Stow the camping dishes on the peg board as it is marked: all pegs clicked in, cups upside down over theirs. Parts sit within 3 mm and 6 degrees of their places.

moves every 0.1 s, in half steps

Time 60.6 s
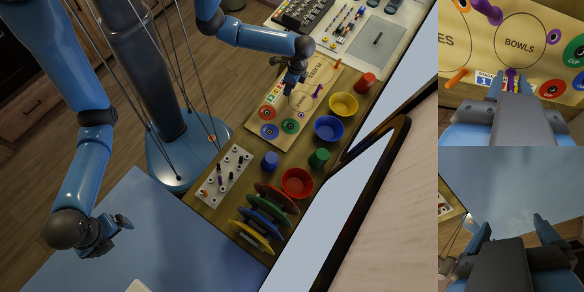C566 R422684266500600500424500435094e414648342 L566717407501600500447500415034e491650432

L498488501
L498468501
L500444500
L500420500
L496406493
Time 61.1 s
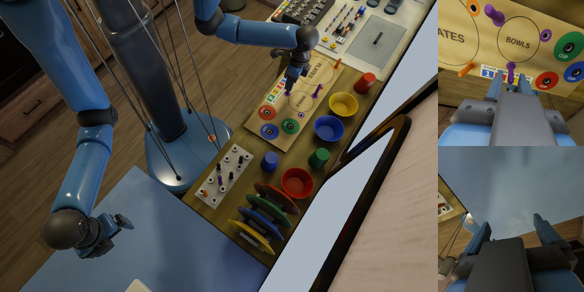C566 R422684266500600500424500435094e414648342 L566708407501600500447500415034e490650432

L489404480501502502500
L475422461501504502500
L458454437500506500500
L446482421500508500500
L441500416499510502500
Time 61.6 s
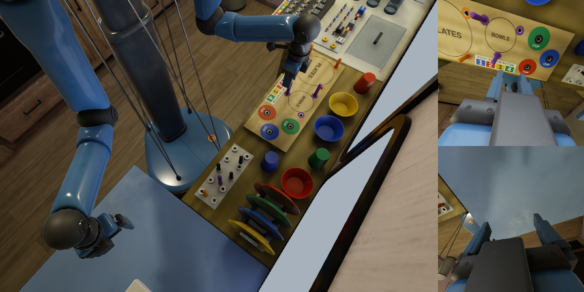C566 R422684266500600500424500435094e414648342 L557688393501600500443501418034e491650433

L438508415499510502500
L436512416498508501500
L437512417498508501500
L435512420499510502500
L433510418499510502500
